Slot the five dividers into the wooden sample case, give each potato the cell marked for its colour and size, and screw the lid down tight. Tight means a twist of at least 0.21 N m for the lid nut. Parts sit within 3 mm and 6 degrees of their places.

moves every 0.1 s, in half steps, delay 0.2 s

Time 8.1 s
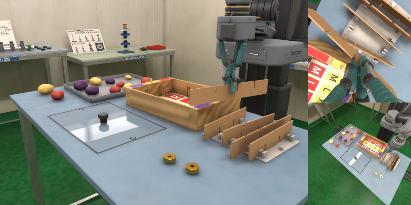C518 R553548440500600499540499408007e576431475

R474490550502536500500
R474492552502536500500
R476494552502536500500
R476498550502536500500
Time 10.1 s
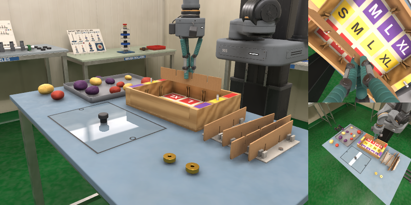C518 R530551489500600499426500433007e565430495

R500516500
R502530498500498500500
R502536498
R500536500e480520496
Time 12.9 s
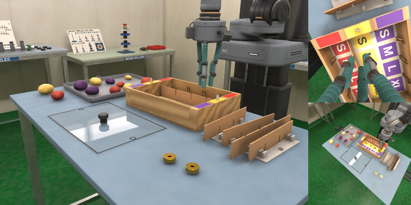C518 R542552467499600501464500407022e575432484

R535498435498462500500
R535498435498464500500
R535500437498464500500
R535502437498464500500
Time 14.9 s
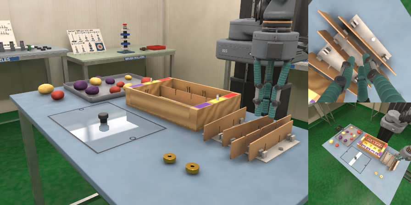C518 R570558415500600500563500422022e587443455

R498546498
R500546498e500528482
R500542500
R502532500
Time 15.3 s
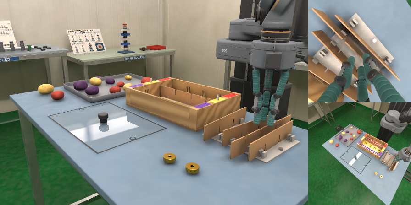C518 R570564414500600500563500422022e585447452

R498518500
hold
hold
R502498500500500500478
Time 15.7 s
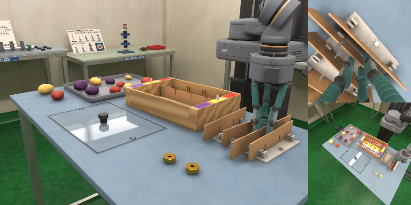C518 R570571414500600500563500422022e585452449

R500500500
R500502500
R500502500
hold
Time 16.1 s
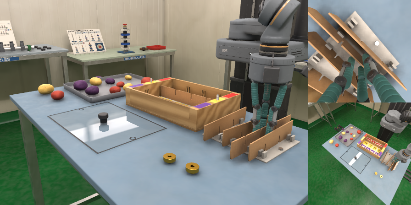C518 R570571414500600500563500422018e585451449

hold
hold
hold
hold
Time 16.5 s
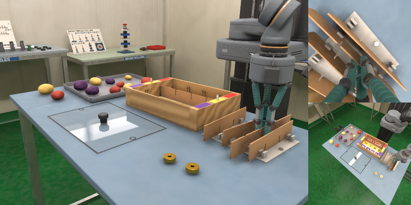C518 R570572414500600500563500422008e585452449

hold
R498474504
R495446506500498500500
R486426517500490500500
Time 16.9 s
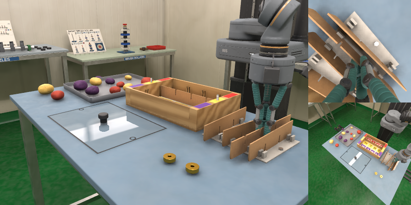C518 R570572414500600500563500422007e585452449

R475424527500480500500
R466436537502472500500
R461452544502466498500
R459466546502464498500
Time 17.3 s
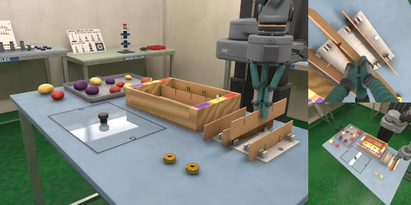C518 R568558417499600499568499427007e585443457

R457474546502464500500
R457480546502464500500
R457486546502464500500
R457490548502464500500
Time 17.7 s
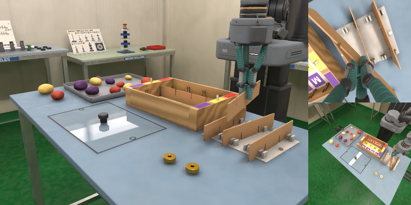C518 R559549427500600499585499447007e581436466

R457490548500464500500
R457492546500464500500
R459494546502464502500
R459496546502464502500
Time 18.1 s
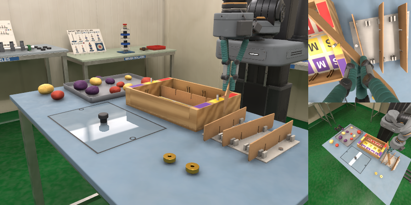C518 R550547437500600499596499472007e576433473

R459498546502464500500
R457500546502464500500
R455500545500464500500
R457502546500464500500
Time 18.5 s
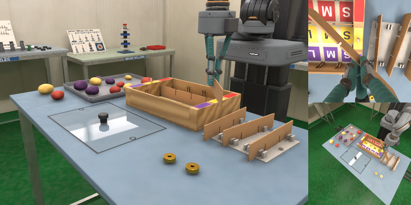C518 R541546447500600499600500498007e571431478

R459504546502464500500
R457504546502464502500e476500516
R457504546500464502500e476500518
R459506546500464500500
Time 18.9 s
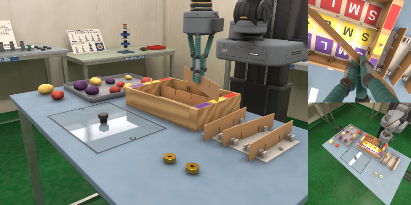C518 R532546457500600499597500525006e564430483

R457508548502464500500
R457512546502466500500
R459514542502466502500
R468514535500472502500
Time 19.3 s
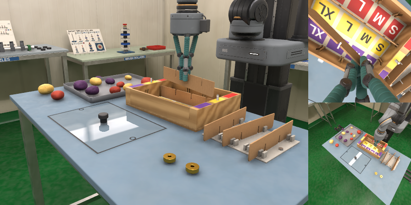C518 R522547467500600500586500550006e557430487

R477512526500482500500
R489508513500492500500
hold
hold
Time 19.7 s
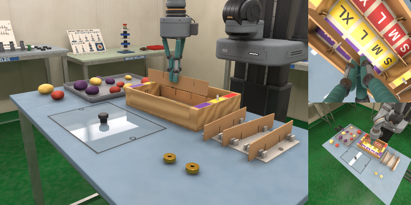C518 R516550475500600500574500567006e550431491

hold
R500516500
R500532500
R500540500
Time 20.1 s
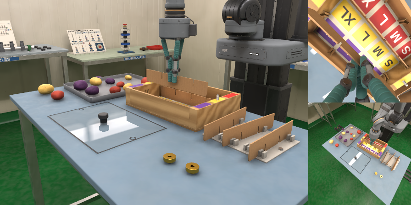C518 R515551475500600500574500568006e550431491

R500538500
R500536500
R500534500
R500536500
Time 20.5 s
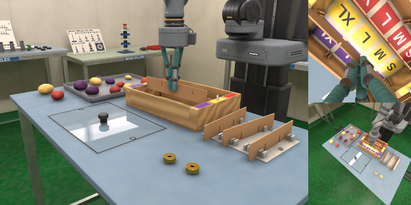C518 R515558475500600500574500567007e544434488

R500536500
R500532500
R500528500500498500515
R500518500
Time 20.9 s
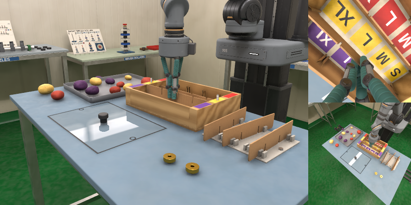C518 R515566475500600500574500568006e538439485

R500508500
hold
hold
hold
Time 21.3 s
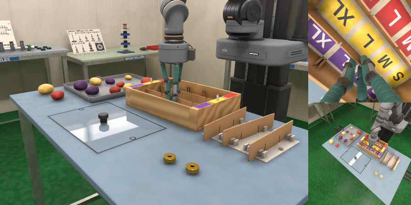C518 R515570475500600500573500568018e535441484

hold
hold
hold
R500474500
R500450498500502500500
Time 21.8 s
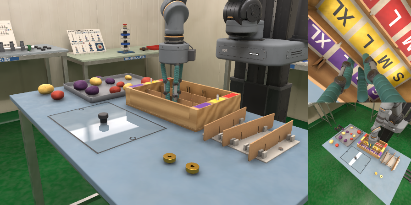C518 R515571475500600500573500568022e535441484

R509446493500506500500
R518454482500514500509
R532466465500524500500
R541476452500532500500
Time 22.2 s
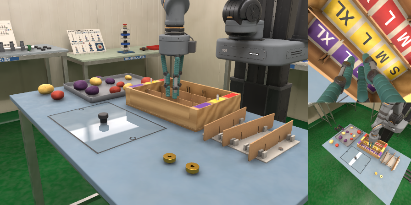C518 R516562475500600500574500567022e541436486

R548484447500534498500
R546488447500536498500
R546490447500536500500
R548492447500536500500
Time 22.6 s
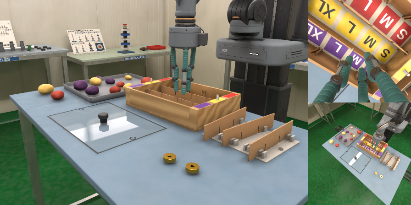C518 R524557466500600500587500549031e552433483

R548494447500536500500
R546496449498536498500
R546496449498536498500
R546496449500536500500
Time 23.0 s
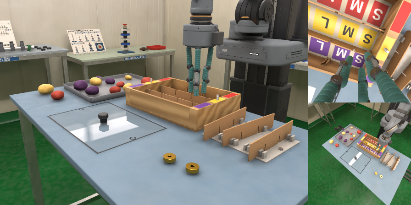C518 R534555454500600501597500524031e561433477

R548498447500536500500
R548500447498536500500
R546500447498536500500
R546498449498536500500
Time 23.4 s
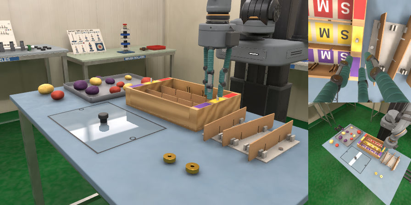C518 R544554443500600501600500497031e569435471

R546500447500536500500e537514474
R546500447500536500500e535516474
R548502447498536500500e533516473
R546502449498536500500
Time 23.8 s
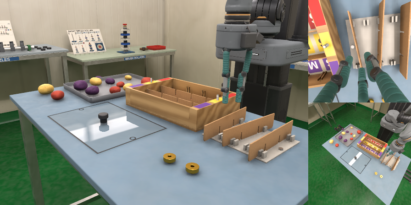C518 R553554431500600500595500470031e576437465

R546504449498536500500
R546506447498534500500
R546508447498534498500
R544508450500534498500
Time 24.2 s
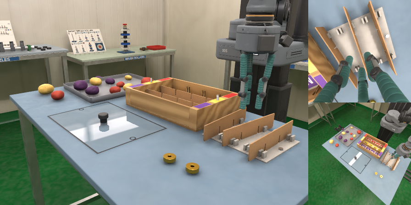C518 R563554420500600500584501445031e583441459

R534510461498528500500
R523510472498518500500
R511506487498508500500
hold
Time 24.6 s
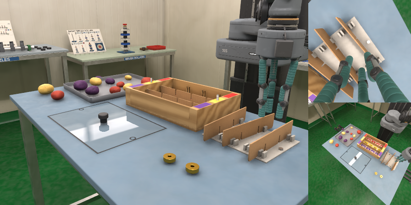C518 R572556409500600501568500427031e588445453

hold
R500500500500500500500
hold
hold
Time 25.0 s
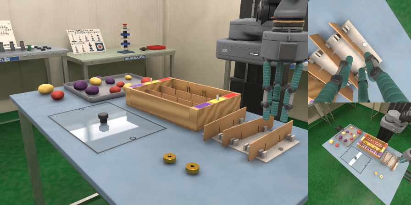C518 R574557408500600500566500424031e589446452

hold
hold
R500500502
hold
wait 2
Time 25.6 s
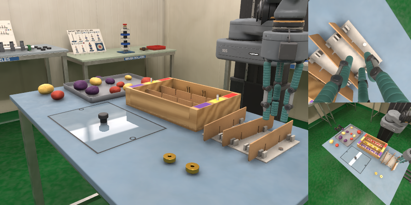C518 R574557408500600500565500424031e589446451

R498520500
R498540500
R500550500
R500546500
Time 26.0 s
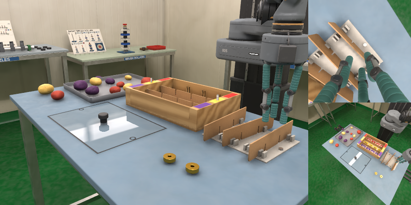C518 R574560408500600500565500424031e588447451

R500540500
R498532500
R498520500
hold
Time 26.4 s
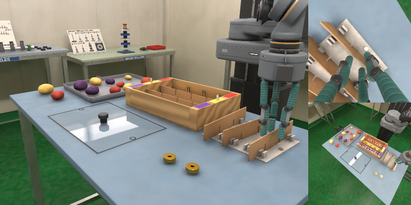C518 R574570408500600500566500424031e587452447

hold
R502500500500500500469
hold
hold
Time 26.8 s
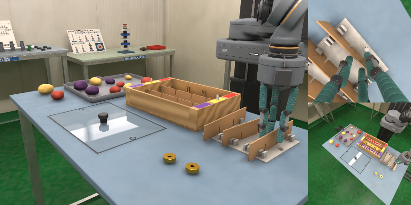C518 R573571408500600500565500424031e586454446

hold
hold
hold
hold
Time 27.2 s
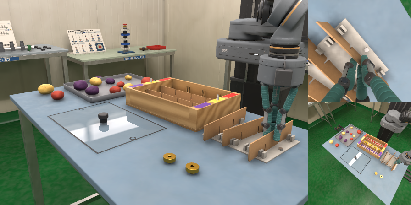C518 R574571408500600500565500424009e587454445

hold
hold
hold
hold
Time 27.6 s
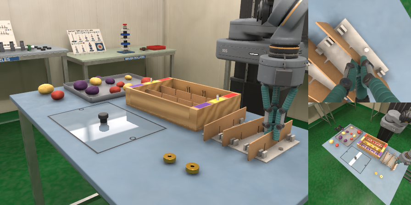C518 R574571408500600500565500424007e587454445

hold
R498474502
R495448508
R481434530
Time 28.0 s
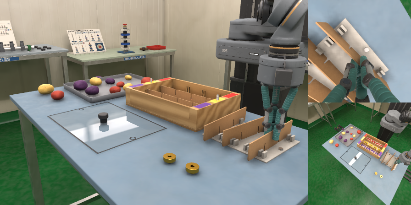C518 R574571408500600500565500424007e587454446

R466434555
R454442573
R447454583
R442464588502498500500
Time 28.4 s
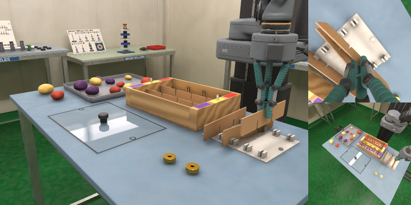C518 R569557416500600499566499424007e586444454

R442470592e483468563
R441474594
R441478594
R439484594504498500500
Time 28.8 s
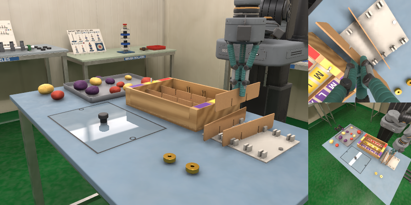C518 R556549435500600498566499425007e582435469

R437492596
R439500594
R444508586502498500500
R461520562
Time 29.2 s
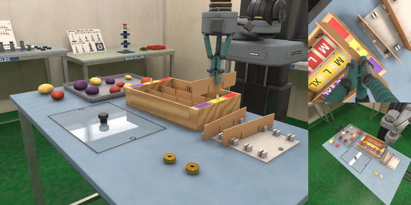C518 R544546455500600499567499426007e577430481

R476526536
R490518515
hold
hold
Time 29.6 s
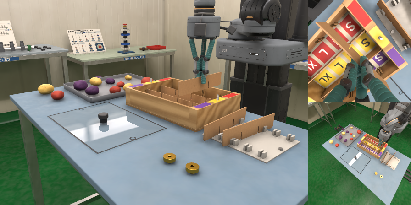C518 R537550467500600500568499426007e570430485

R500500500
R498504500
R498518500
R500532502
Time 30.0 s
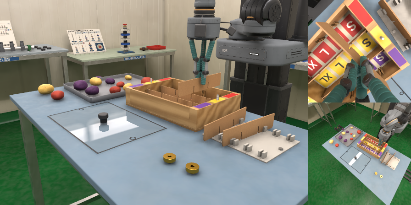C518 R537550467500600500568500426007e569430485

R500538502
R498536500
R500534500
R500536500
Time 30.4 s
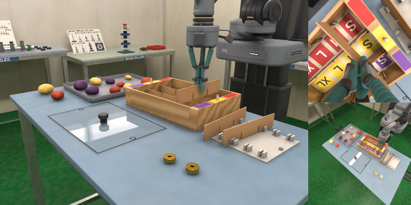C518 R537557467500600500568500426007e565432483

R500536500
R498536500
R500534500
R500530502500500500515
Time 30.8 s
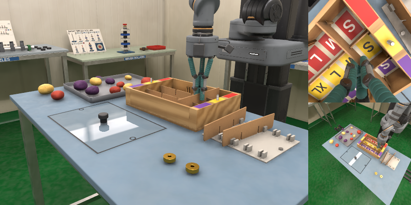C518 R537565467500600500568500426006e559436479

R500518502
hold
hold
hold
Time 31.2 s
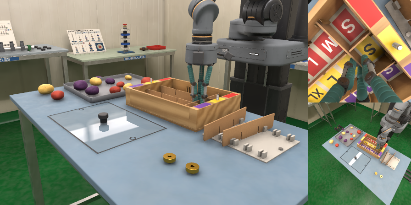C518 R537570467500600500568499426017e554440477

hold
hold
R500474500
R502446498
R509428489
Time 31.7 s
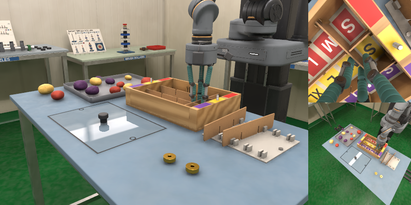C518 R537570467500600500568500426022e554440477

R519426474500502500509
R532440449500506500500
R548458427502508498500
R558478414502508498500
